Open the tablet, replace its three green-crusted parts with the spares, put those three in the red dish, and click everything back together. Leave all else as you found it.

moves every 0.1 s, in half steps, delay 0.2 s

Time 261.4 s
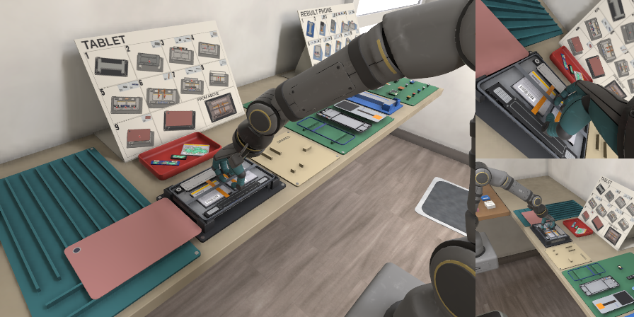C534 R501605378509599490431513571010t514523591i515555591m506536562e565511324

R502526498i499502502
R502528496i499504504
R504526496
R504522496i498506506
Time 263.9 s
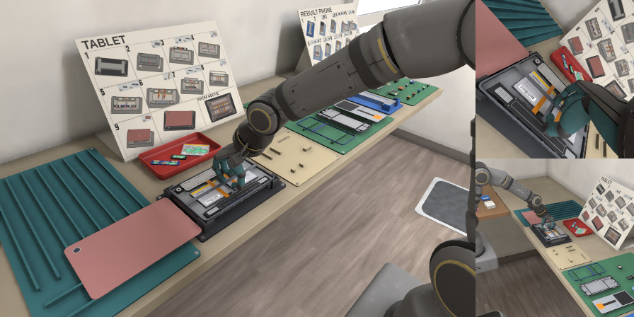C534 R501605378510599490431514571011t514523591i514556591m506536562e565511323

R502524498
R502528498i499503503
R502530496
Ri498505506
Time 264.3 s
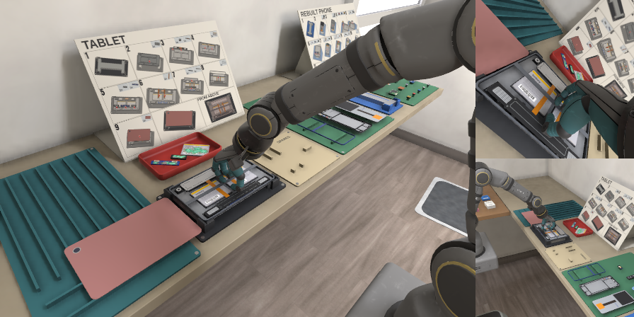C534 R500606378508599491431512571010t514523591i515554588m506536562e564511324

R504524494496500496500i498506507
R504512492t500499500i498508509
R504498492i498509509
R504484494i497510509
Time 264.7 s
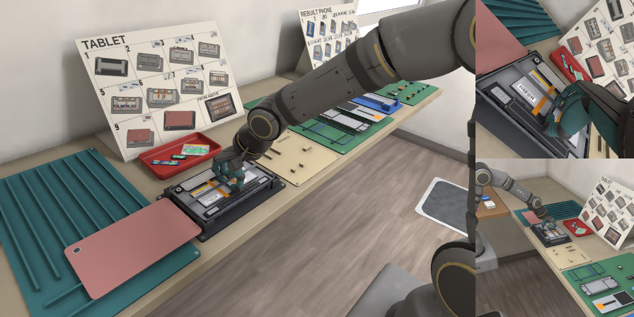C534 R500606378508599492431511572009t514523591i515553587m506536562e564511324

R502474496i498509507
R500464500
R500458502
R500468502i501496497
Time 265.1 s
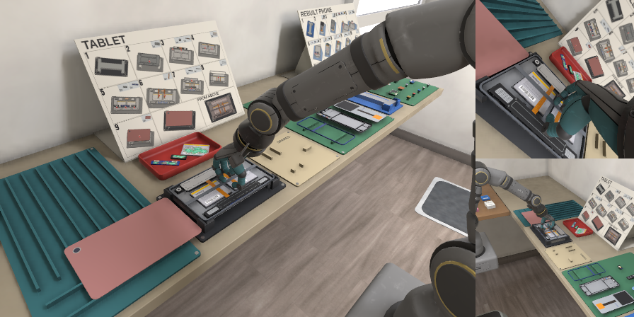C534 R501603377509599490431513571014t514522591i513561596m506536562e565510322

Ri501494496
Ri501495496
R500498500
hold
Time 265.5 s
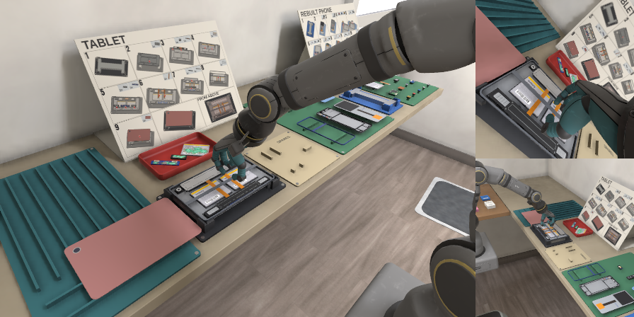C534 R501599377510599490431514571013t514522591i514558593m506536562e566509320

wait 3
Rt500498503i500503504m499500504
Rt500490511i500513512m499504519
Rt501477513i501525512m498523536
Rt501472509i503525507m498544537
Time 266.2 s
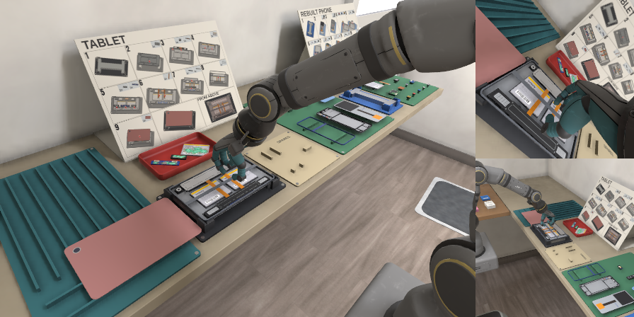C534 R501599377510599490431514571014t514521593i514559595m505536565e566509320

Rt499477502i504519500m498547523
Rt498488499i503509499m501531507
Rt498495499m501516500
hold
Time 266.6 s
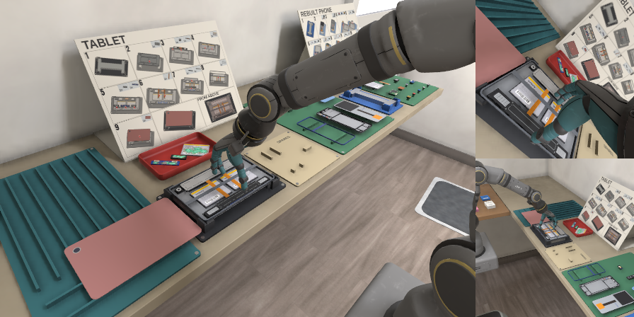C534 R501599377510599490431514571078t514493604i517587604m503579606e566509320

Rm500504500
hold
R496498498500496500500t500503501i500493501m500495500
R485496487498484498500t500509501i500487501m500489500
R467494472496470496500t500511501i500486501m500488500e503506518
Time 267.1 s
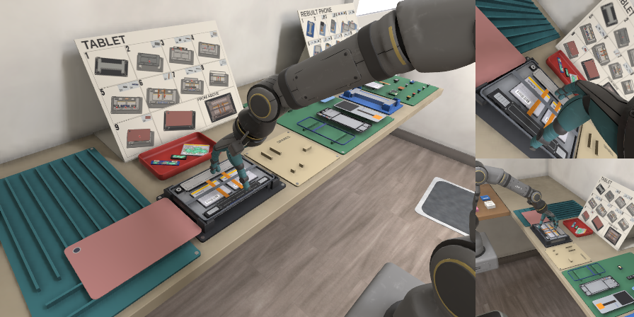C534 R501599377510599490431514571081t513490603i518589604m504589605e566509320

R450494458494456494500t500512500i500488500m500488500
R435494443494448492500t500511500i500488500m500488500
R419494430494442490500t500511500i500489500m500488500
R408496419494438490500t500513500i500495500m500489500
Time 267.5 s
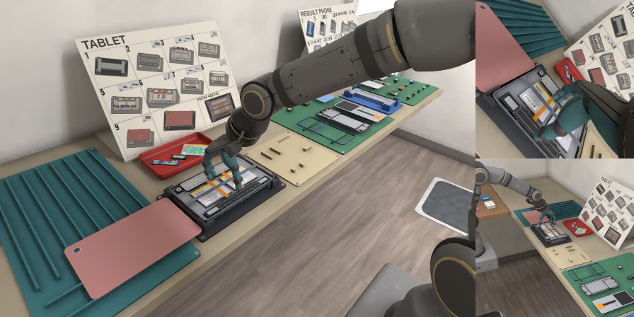C534 R495598372514599490420517558059t513502605i518572605m504575605e566510323

R402498413494434490500i500495500m500495500
R402500411495432488500t500503500m500496500
R400500409497430488500i500499500m500499500
R400502409499428488500t500505499i500496499m500497499
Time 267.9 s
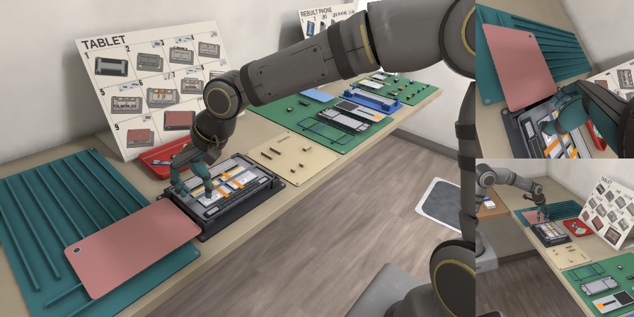C534 R482597361523597493408523530038t513514605i518565605m504564605e562514328

R400504407501428488500t500502500i500499500m500499500
R402506409501430488500t500506499i500495499m500498499
R404508409503432488500t500499500i500501500m500500501
R410512416505436488500t500499500
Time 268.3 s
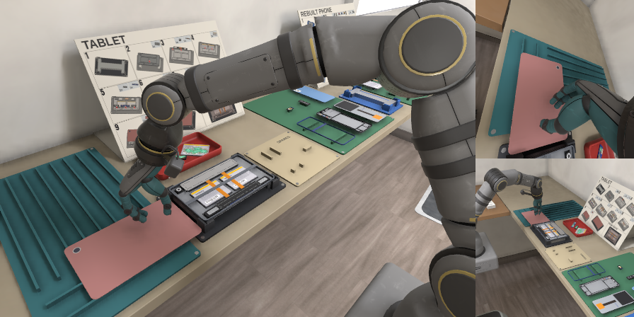C534 R464597344531595505406532486031t513517604i518561605m504562605e545525335

R420514424506440490500
R433516435506444492500
R450520450504448492500
R466520466504456494500
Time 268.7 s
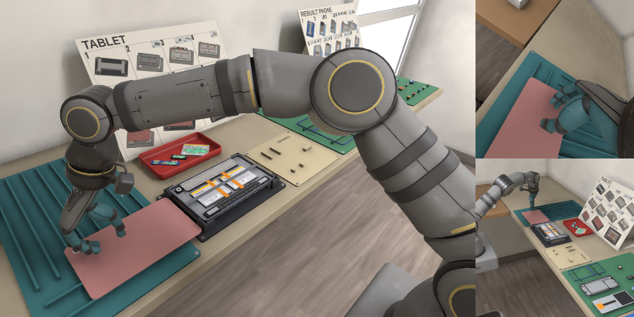C534 R449599331534592519420539454032t513517604i518561605m504562606e528538331

R483516483
R492508494502486500500
hold
hold
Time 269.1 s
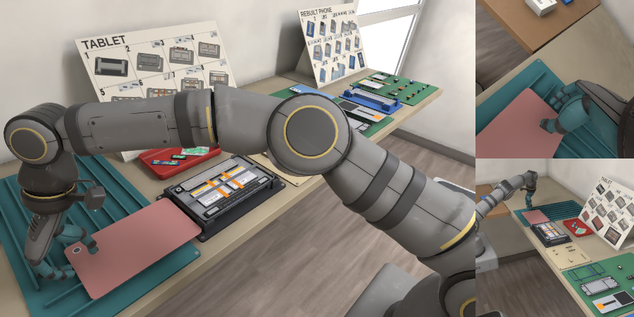C534 R443602326531591529434542438032t513517604i518561605m504562606e522544327

R502498500
hold
hold
R504508502
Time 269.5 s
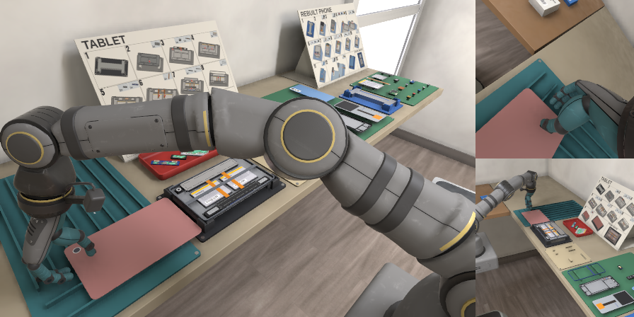C534 R443603325530591530435543437032t513517604i518561605m504562606e521545327

R506518502
R508520504
R508516504
R508508508
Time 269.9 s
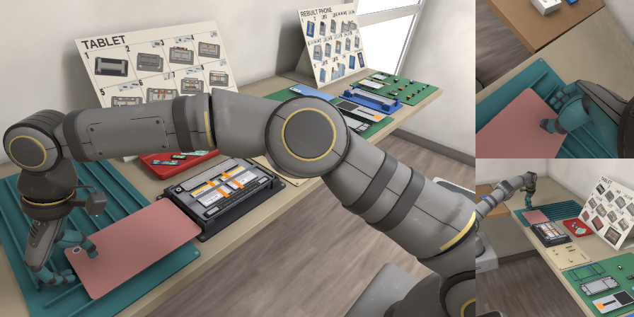C534 R443604325530591530435543437032t513517604i518561605m504562606e522545327

R510502508
R512500511
R512496511
R510492510
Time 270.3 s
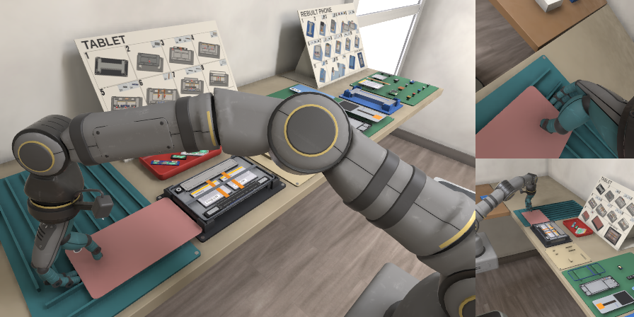C534 R444606326530591530435542437033t513517604i518562605m504562606e523544329

R506486506
R504480504
R504472502
R506450506
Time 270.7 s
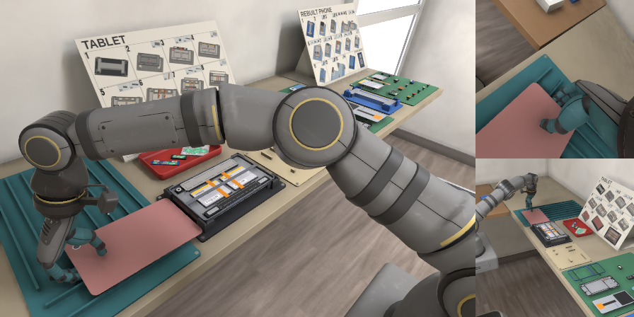C534 R446605328530591530435542437033t513517604i518562605m504562606e524543330

R512428511
R519408519
R527398525e522472505
R536396536
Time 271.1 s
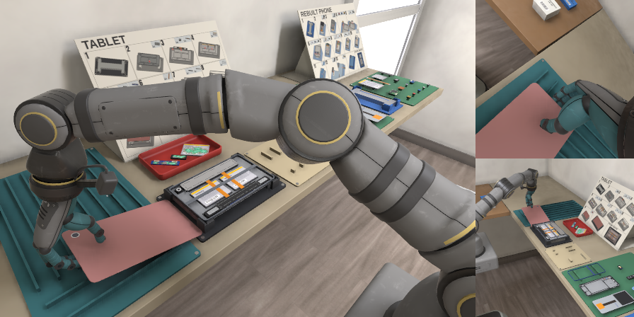C534 R447594329530591530435542437032t513517604i518562605m504562606e526539329

R542404540
R535432532
hold
R508486506
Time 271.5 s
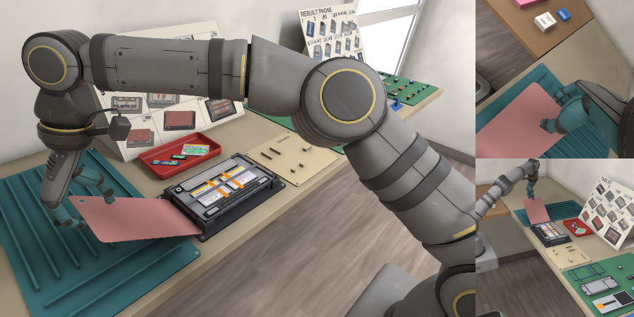C534 R453579335530591530435542437032t513517604i518562605m504562606e531534331

hold
hold
hold
R515480517t500505500i500496500m500494499
R531460532498500502500
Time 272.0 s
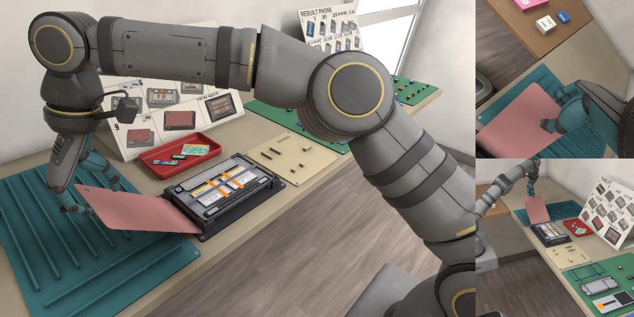C534 R454577335530591530435542437032t513517604i518562605m504562606e532533331

R546448544i500496500m500494499
R550448548496500504500t500504500i500496500m500495500
R550458546494500506500t500503500i500496500m500496500
R546468544492502508500t500503500i500496500m500496500
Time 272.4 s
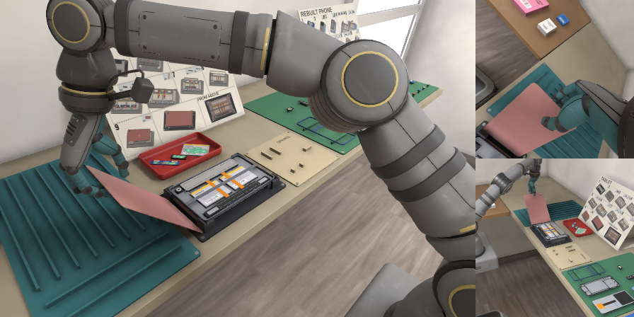C534 R458571340530591529434541437023t513522604i518558605m504556605e535530332

R540476538492500510500t500503500i500496500m500495500
R533482532490500510500t500504500i500496500m500495500
R525488523492500508500t500504500i500496500m500495500
R517492517494500506500t500504500i500496500m500495500
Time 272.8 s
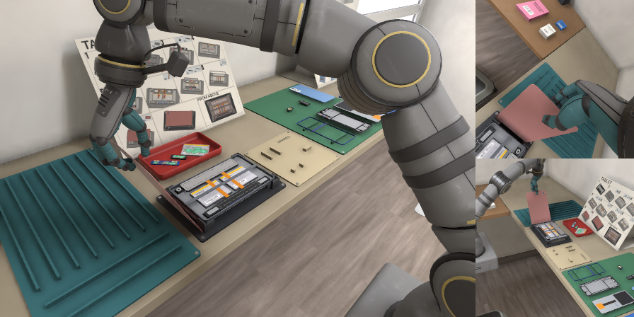C534 R466566347525594525432535435014t513525604i518553605m504551605e543526335

R512494511496500504500t500504500i500496500m500495500
R506496506496500504500t500504500i500496500m500495500
Rt500504500i500495500
Rt500504500i500495500
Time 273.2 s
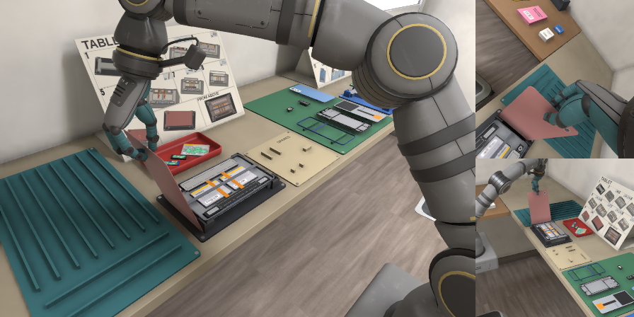C534 R468564349522595521431530434003t513530604i518548605m504544605e548524337

Rt500499500i500495500
Rt500508497i500496498m500496498
R502494500t501517493i499491495m500493496
R502486500t503524489i499488493m500492495
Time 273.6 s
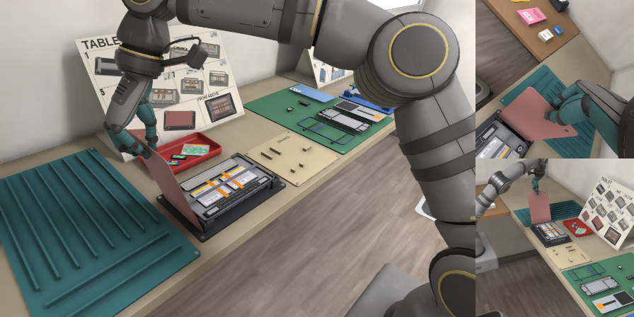C534 R468564349521596521431529434000t513531604i518543605m504543606e548524337

R500472500t503522490
R500462500i500487493m501492496
R500450502t502521490
R502444502
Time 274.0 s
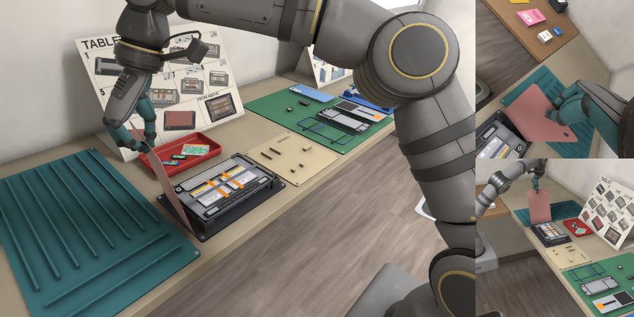C534 R468562349521596520431529434000t513534604i516543604m502541604e548524337

R502456502m502494497
hold
hold
hold
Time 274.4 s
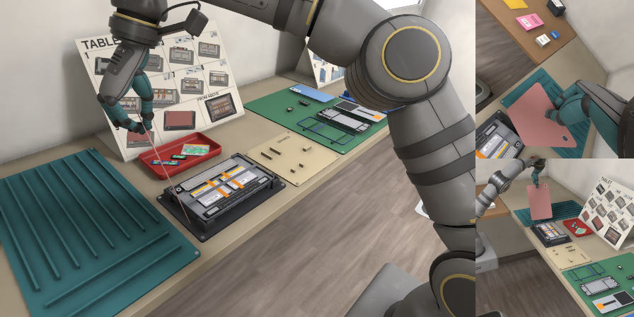C534 R468554349521596521431529434000t513534604i514543604m503540604e545525335

hold
R511498513500496498500
R525498525498494498500t501520490i502486493
R540498540498490496500
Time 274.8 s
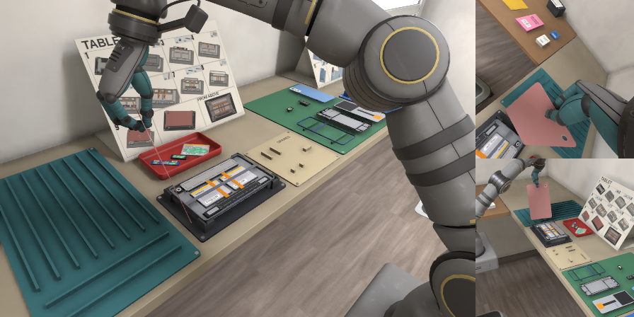C534 R469553350521596521431530433000t513534604i514543604m503541605e545525335

R552498551498488496500
R563498561498486496500t500520490i499487494m501493496
R571498569498484494500
R580500578498484494500
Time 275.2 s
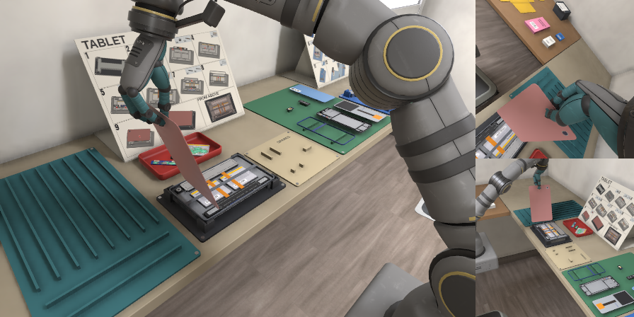C534 R475553356522595521436530430000t513534604i518543604m503542605e547525337

R586502584500484494500
R586502586500484494500i502485493
R584504582500484494500
R577504574498484494500
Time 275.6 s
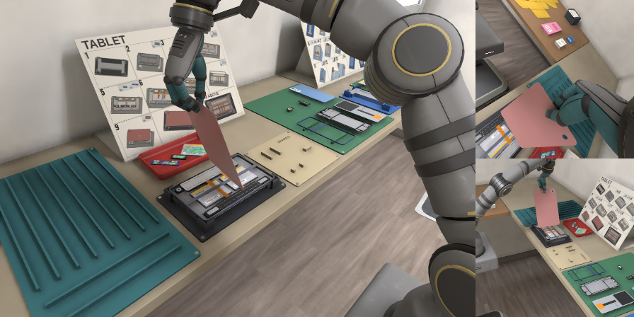C534 R490553371522595523444532423000t513535603i515544604m504541605e554525342

R569506565498484494500
R555510555498486494500t500520491i500487494
R544514542500488496500e511516521
R527512525e511510515
